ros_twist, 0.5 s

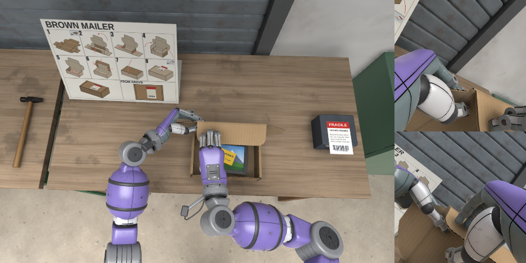R 620 -17 1045, 70 -6 -71, 72 1 70, 40, tips 15 19 124, 21 73 125, 4 76 126, -13 75 122. L 691 -8 1028, -10 -97 -24, -99 10 1, 0, tips 14 -37 124, 21 -48 125, 3 -51 124, -12 -52 123. Base. Camera 431 26 1784, 30 -2 -95, -8 -100 0

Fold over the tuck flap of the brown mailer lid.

right_twist: {linear: {x: -0.039, y: 0.003, z: -0.008}, angular: {x: -0.02, y: -0.24, z: 0.00}}
right_gripper: {position: 0.037}
right_thumb: {thumb_x: 0.000, thumb_y: 0.000, thumb_z: 0.000}
right_index: {index_x: 0.000, index_y: 0.008, index_z: 0.002}
right_middle: {middle_x: 0.001, middle_y: -0.002, middle_z: 0.000}
right_ring: {ring_x: 0.000, ring_y: 0.000, ring_z: 0.000}
left_twist: {linear: {x: 0.000, y: 0.000, z: 0.000}, angular: {x: 0.00, y: 0.00, z: 0.00}}
left_gripper: {position: 0.000}
left_thumb: {thumb_x: 0.000, thumb_y: 0.000, thumb_z: 0.000}
left_index: {index_x: 0.000, index_y: 0.000, index_z: 0.000}
left_middle: {middle_x: 0.000, middle_y: 0.000, middle_z: 0.000}
left_ring: {ring_x: 0.000, ring_y: 0.000, ring_z: 0.000}
cmd_vel: {linear: {x: 0.000, y: 0.000}, angular: {z: 0.000}}
